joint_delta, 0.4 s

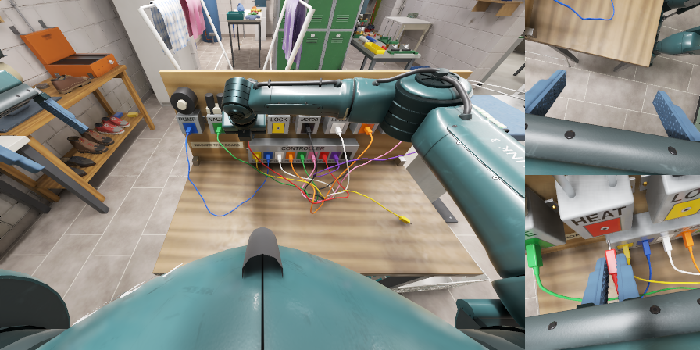R joints 94 5 -97 82 60 -78 82, 570 45 210, 57 -1 -82, 0 -100 1, 12. L joints -6 128 -8 96 -25 76 83, 380 402 324, 0 -44 -90, -100 0 0, 110. Torso joints 418. Base. Head 0 49. Camera 107 0 544, 66 0 -75, 0 -100 0

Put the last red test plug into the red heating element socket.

R497492502471501509481488 B500500500
